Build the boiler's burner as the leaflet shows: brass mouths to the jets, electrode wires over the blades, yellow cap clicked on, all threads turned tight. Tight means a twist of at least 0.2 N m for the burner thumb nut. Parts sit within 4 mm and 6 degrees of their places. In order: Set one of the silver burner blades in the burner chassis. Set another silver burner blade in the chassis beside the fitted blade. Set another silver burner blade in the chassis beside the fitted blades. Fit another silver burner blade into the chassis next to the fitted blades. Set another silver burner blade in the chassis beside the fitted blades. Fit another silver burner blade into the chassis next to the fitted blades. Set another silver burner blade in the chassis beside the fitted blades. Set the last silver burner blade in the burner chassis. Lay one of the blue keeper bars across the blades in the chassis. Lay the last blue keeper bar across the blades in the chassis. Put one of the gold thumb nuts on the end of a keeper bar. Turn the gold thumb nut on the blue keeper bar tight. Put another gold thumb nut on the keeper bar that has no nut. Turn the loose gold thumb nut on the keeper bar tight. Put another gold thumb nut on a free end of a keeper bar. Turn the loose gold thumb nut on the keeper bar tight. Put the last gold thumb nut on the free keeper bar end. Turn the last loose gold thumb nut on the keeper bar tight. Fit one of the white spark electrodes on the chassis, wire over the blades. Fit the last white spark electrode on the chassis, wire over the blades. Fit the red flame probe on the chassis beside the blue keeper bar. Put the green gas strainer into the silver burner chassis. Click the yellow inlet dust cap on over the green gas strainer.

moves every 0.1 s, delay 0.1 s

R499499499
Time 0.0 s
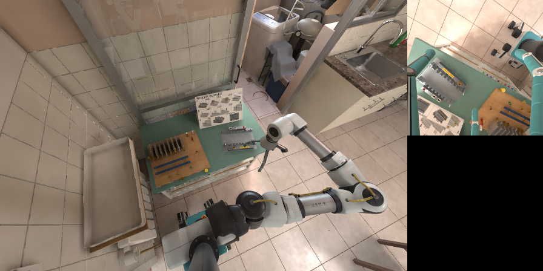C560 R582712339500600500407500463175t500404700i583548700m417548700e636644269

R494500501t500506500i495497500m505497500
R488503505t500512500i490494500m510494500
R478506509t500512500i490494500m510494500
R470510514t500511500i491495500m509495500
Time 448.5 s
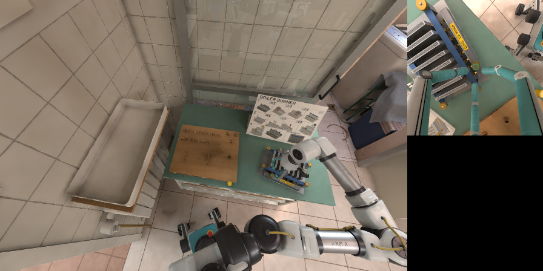C560 R604714314503600501400503493032t500478700i519511700m480512699e644649235

hold
hold
B499500500
B492500500
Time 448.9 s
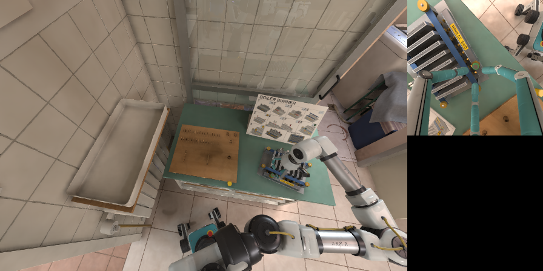C560 R604713314503600501400503493033t500478700i520511700m480512699e644649235

B479501501
B463501501
B451501502
B443500502
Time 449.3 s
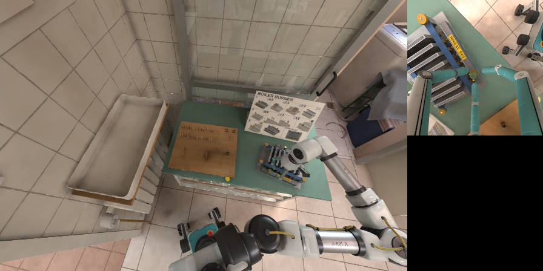C560 R604713313503600501400504493033t500478700i520511700m480512699e643649237

B439500502
B440500501
B447501501
B457501501
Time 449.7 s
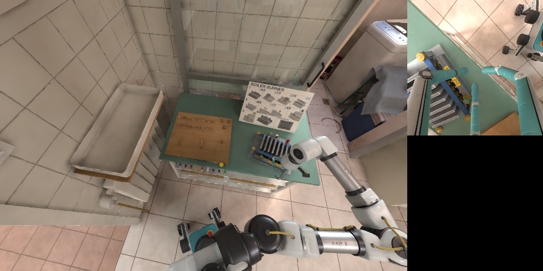C560 R604713314503600501400503493033t500478700i520511700m480512699e643649238

B470500501
B486500500
hold
hold
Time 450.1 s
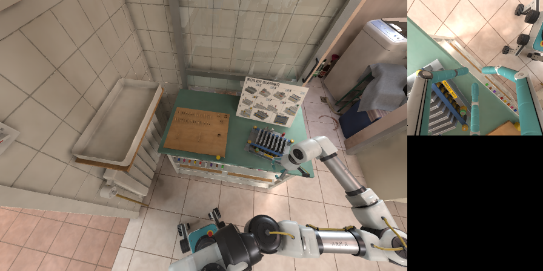C560 R604713314503600501400503493033t500478700i520511700m480512699e644649236

hold
hold
hold
hold
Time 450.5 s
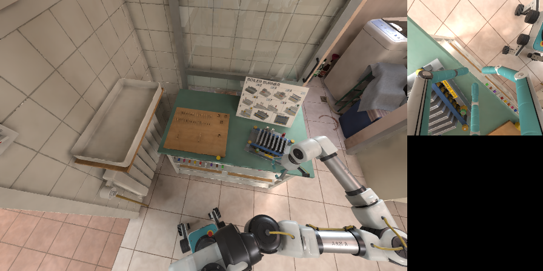C560 R604713314503600501400503493033t500478700i520511700m480512699e644649235

R489496501501499500500t500496500i502502500m497501501
R477493504502499500500
R457493508504497499500m498501500
R442495511506496499500
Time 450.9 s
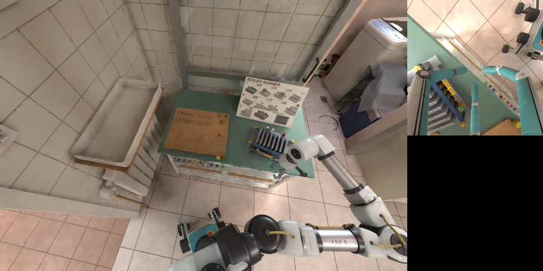C560 R600712315503600502400504492039t500474700i522513700m478512700e644649237

R431497514508495499500e497505554
R425498515509494499500e494508564
R423498515510493499500
R422499514511493498500
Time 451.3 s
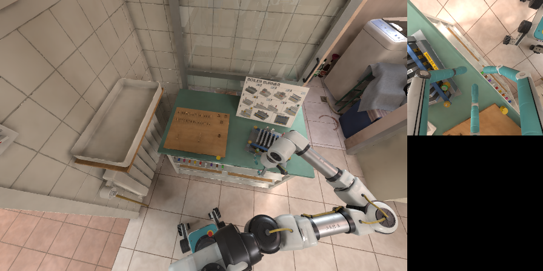C560 R577712320505599512401507486039t500474700i522513700m478513699e643650255

R422499514512493498500
R422499514512493498500
R422499515511493498500
R423501515510493498500e440508584
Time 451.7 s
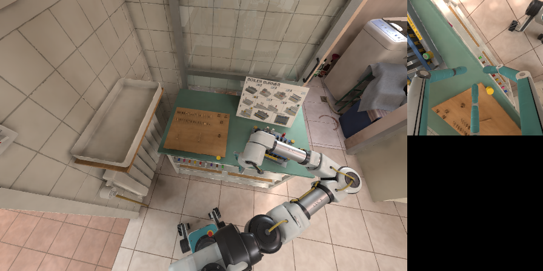C560 R551711327506596526403512479039t500474700i522513700m478513699e633653286

R426510518509494498500e438508573
R434522522508495498500
R456539524506496499500
R478551524
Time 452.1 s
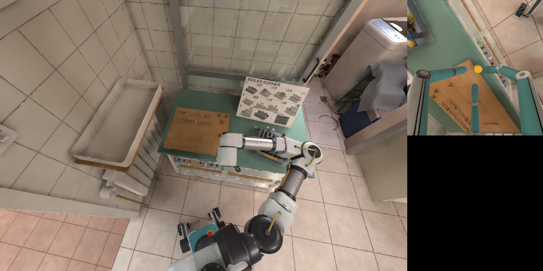C560 R525718336507593536405518474039t500474700i522513700m478513699e608658317

R496550521
R502540516
R502524509
hold
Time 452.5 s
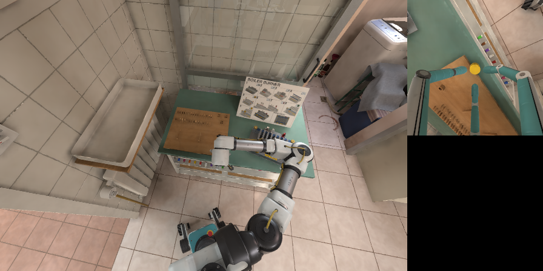C560 R524732342507593537405518473039t500474700i522513700m478513699e607664317

hold
hold
hold
R500503500502500499500
R500507501503501499500
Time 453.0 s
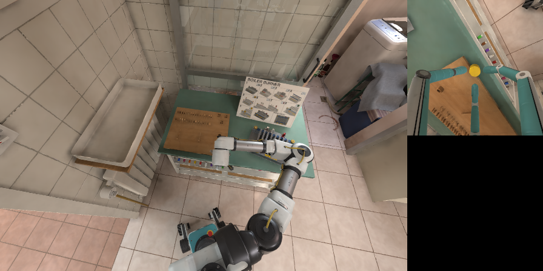C560 R524734343506593537405517473039t500474700i522513700m478513699e608665316

R500511503
R500511504502501500500
R500512504
R501511503
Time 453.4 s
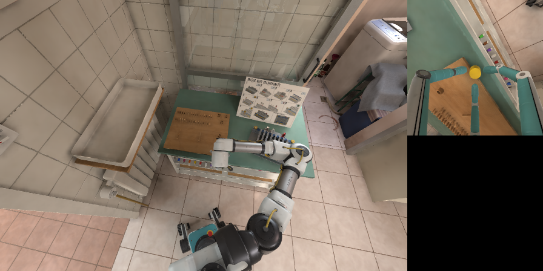C560 R524737344507591540405519475039t500474700i522513700m478513699e607666316

R501508502
R500503501
hold
hold
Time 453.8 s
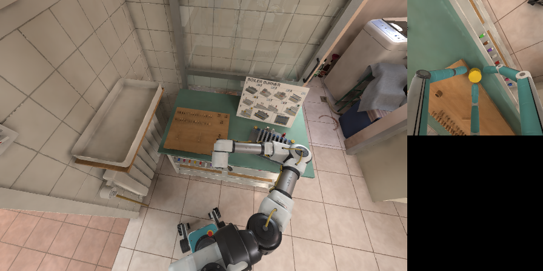C560 R525741345507591540405519475039t500474700i522513700m478513699e608668316

hold
Rt500506500i495497500m505498500
Rt500511500m509495500
Rt500505500i495497500m504498500
Rt500505500i495497500m504498500
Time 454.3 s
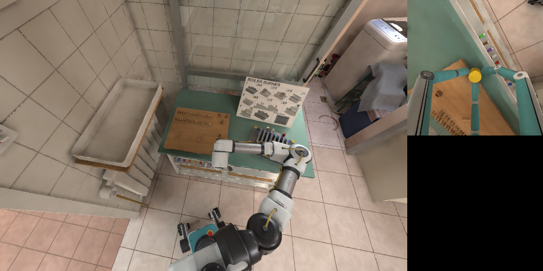C560 R525741345507591540405519475026t500482700i518511700m483510700e608668316

Rt500505498i494496498m505497498
Rt500511496i487492495m513492495
Rt500514495i482489492m518489493
Rt500515495i480489492m520488492
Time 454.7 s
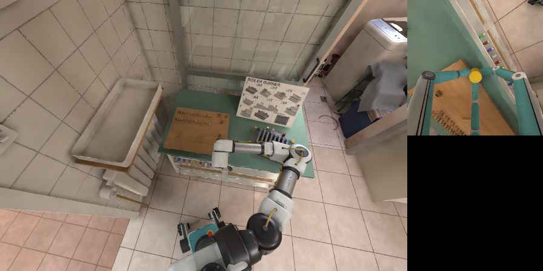C560 R525741345507591540405519475022t500484699i515509699m485509699e608668316

R499497498t500516495i479488491m521487491
R499495497i478488491m522487491
R499492496t500517494i478487490e501494500
R498489494i477487490m523486490
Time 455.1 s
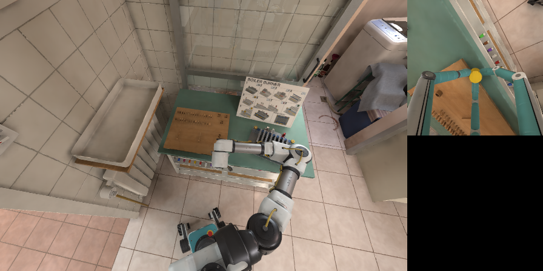C560 R525740345507591540405519475021t500484699i515509699m485509699e608668316

R498483492
R497475489t500518494m524486490
R497464483i476486489
R495450478i475486489m525485489
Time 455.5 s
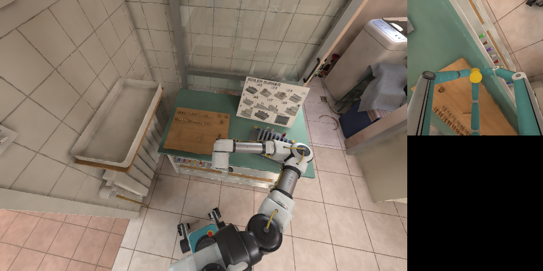C560 R524734342507591540405519475021t500484698i515509699m485509699e607665316

R502441476t500519493
R515438480499502500500i474485488m526484488e514474490
R536449491497504500500t500522492i471483487m529483487
R555467505495507501500i471483486m530482486
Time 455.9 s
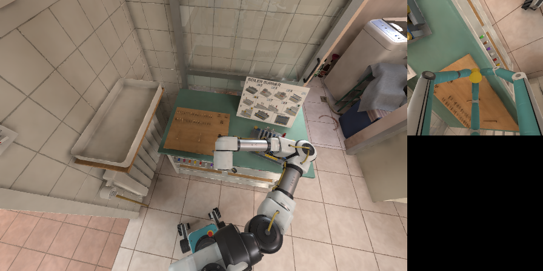C560 R527715335507591540405518476021t500485698i514509699m485509699e608659317

R568484517494508502500
R574494523493509503500
R575497526493510502500
R574498526493510502500
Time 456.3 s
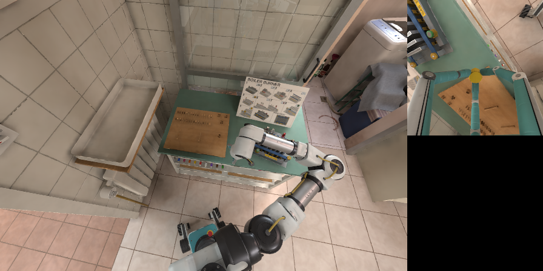C560 R549709341508594532402514483020t500485698i515509699m485509699e626654299

R574500526494510501500
R574502526494509501500
R569511523496508501500
R557526520497506501500e512499471
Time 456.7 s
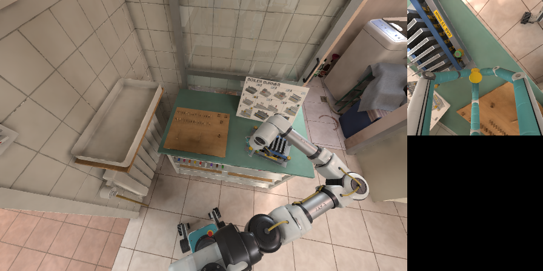C560 R575710350509597523401511494020t500485698i515509699m485509699e636653280

R540537513498504500500
R521539506
R508530501
R501517499
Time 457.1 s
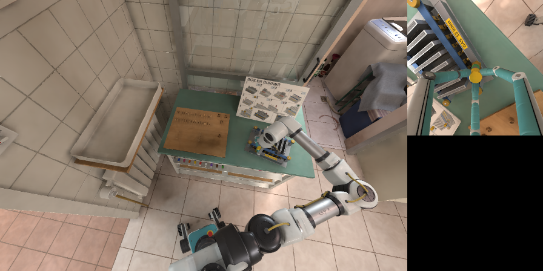C560 R588722354510598520401510498020t500485698i515509699m485509699e639652272

hold
hold
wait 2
R499500499500500501500i470484486
R499503500
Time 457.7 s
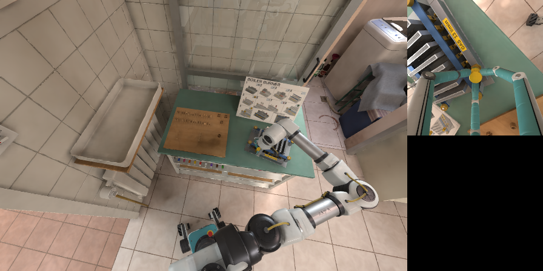C560 R588725354510597520401510498020t500485698i515509699m485509699e639652272

R500504500500500501500
R500503501
R501501502
R501500503
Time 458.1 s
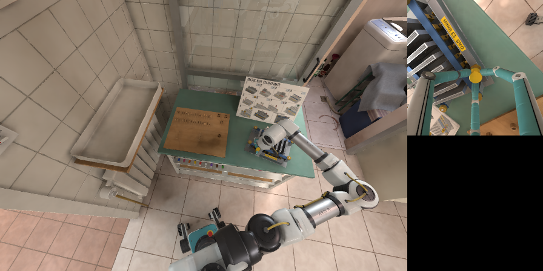C560 R588727354509598520400509498020t500485698i514509699m485509699e639652272

R501500503
R500500502500500501500
R501501501497500502500
R501501502493500504500
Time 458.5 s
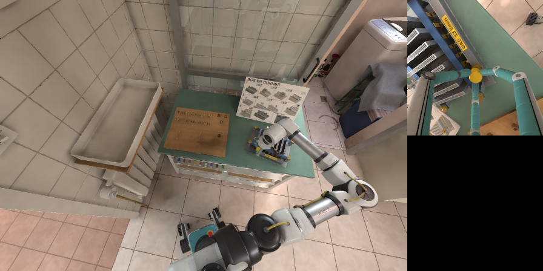C560 R589727355508598520400509498020t500485698i514509699m486509699e639652272

R501502503488500506500
R501501504484500508500
R501501503487500507500
R500502501492500504500
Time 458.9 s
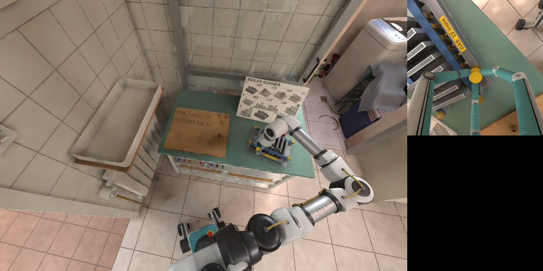C560 R589728356502600508400502497020t500485698i514509699m485509699e638653276

R499502498497500502500
R498501496
R500500497
R501500498t500521492m531483485
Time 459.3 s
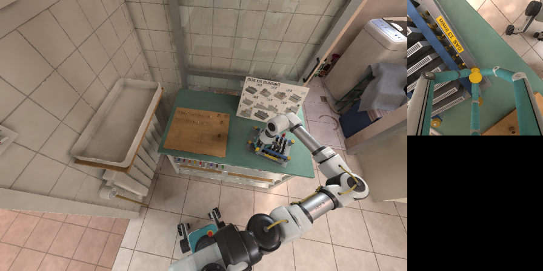C560 R589729356498600500400498497020t500485698i514509699m485509699e637654279

R501500500
R500500501
R498500501
R497500500
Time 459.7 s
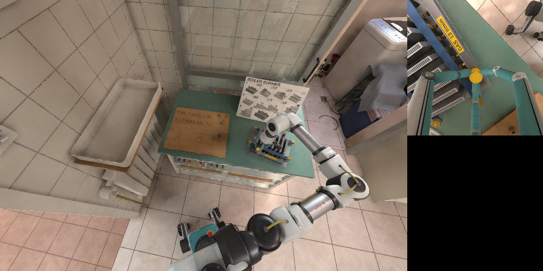C560 R589729356498600500400498497020t500485698i515509699m486510699e637654279

R498500499
R499500498
hold
R500501498
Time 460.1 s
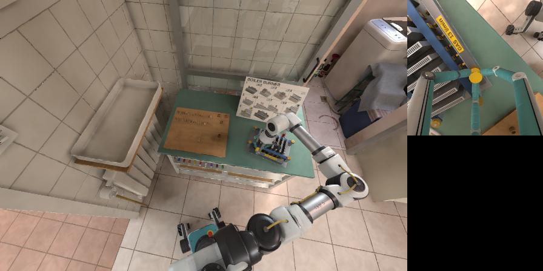C560 R589729356498600500400498497020t500485698i514509699m486509699e636654279

hold
hold
R499498499
R499496499
R499495499
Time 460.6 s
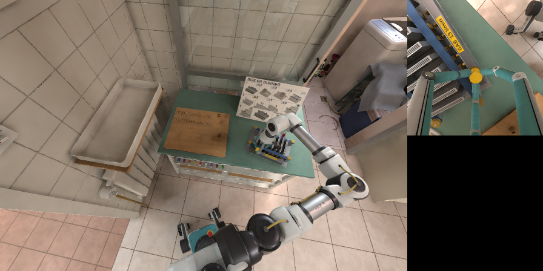C560 R589729356498600500400498497020t500485698i514509699m486510699e637654279

R499495499
hold
Rt500520494i469484486m530482485
hold
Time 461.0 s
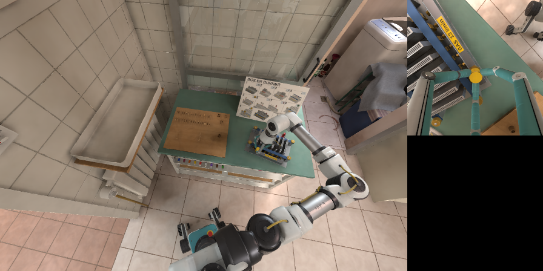C560 R589728356498600500400498497020t500485698i515509699m486510699e637654279

hold
hold
R501499498499499500500
R501501498t500520493i470485486m530483486
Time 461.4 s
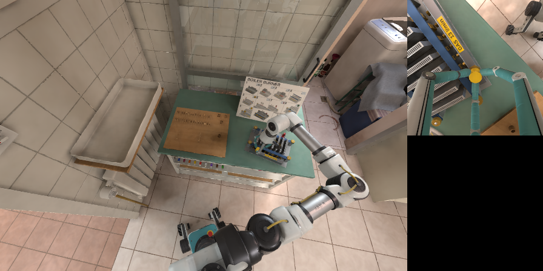C560 R589728356498600500400498497020t500485699i514509699m486509699e636654279

R501502498
R500502497
R500500498
R501500499
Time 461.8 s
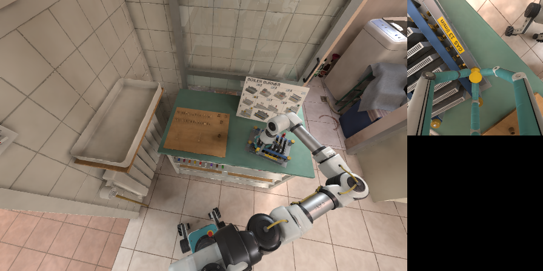C560 R589729355498600499400498496020t500485698i514509699m486509699e636654279

R501500500
R500500501
R498500501
R497500500
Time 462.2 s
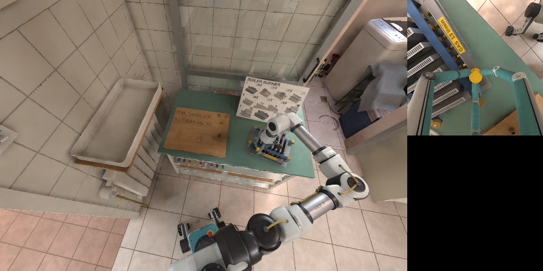C560 R590729356498600499400498496020t500485698i514509699m486509699e637654279

R498500498
R499500497
R500499497
R500500498
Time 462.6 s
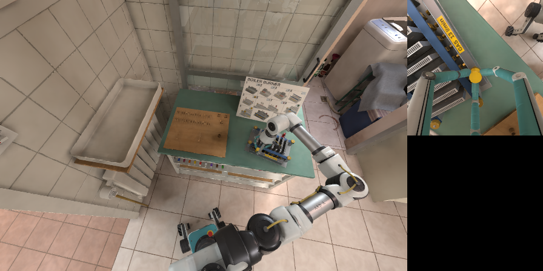C560 R589730355498600499400498496020t500485699i514509699m486509699e636654279

R500500499
R500499499
hold
hold
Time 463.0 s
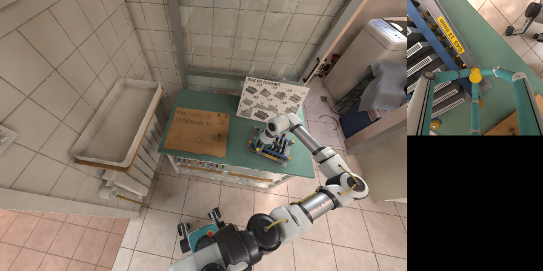C560 R589730355498600499400498496020t500485698i514509699m485509699e637654279

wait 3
R500498499
hold
hold
R500499498t500529488i460478478m541477477
R500500498t500531487i458476476m543476475
R500501498m544475474
R500503498t500531487i457475475
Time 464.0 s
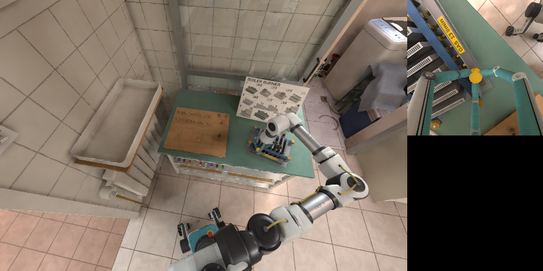C560 R590730355498600499400498496020t500485698i514509699m486509698e637654279

R500506498t500532486i456475474m545474473
R500508498
R500509498
R500512499t500533486i455474473m547473471
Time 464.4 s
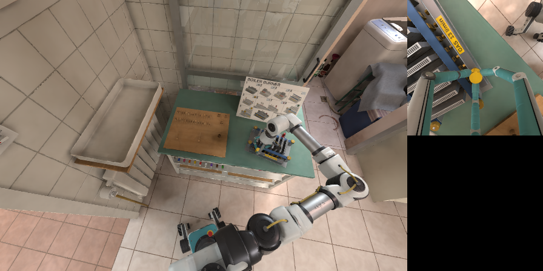C560 R590731356498600500400498496019t500486698i514509698m486509698e637654279

R500514499t500534485i453474472m548472470
R500515499t500537482i453472472m547472472
Rt500538482i453472471
hold
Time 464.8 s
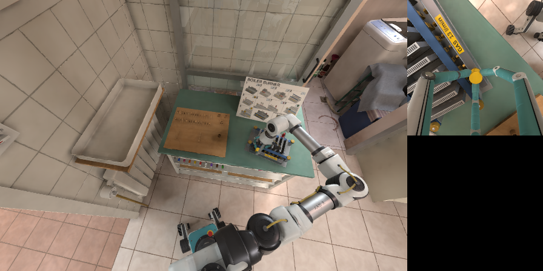C560 R590732357498600500400498496019t500486697i514509698m486509698e637654280

R500509498
R500505498
R500501498
R500498498
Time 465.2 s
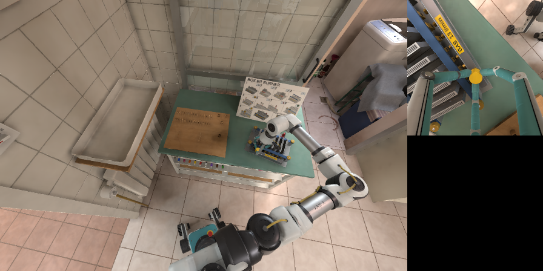C560 R590732357498600500400498496019t500486697i514509698m486509698e637654280

R500498498
R500498498
hold
hold
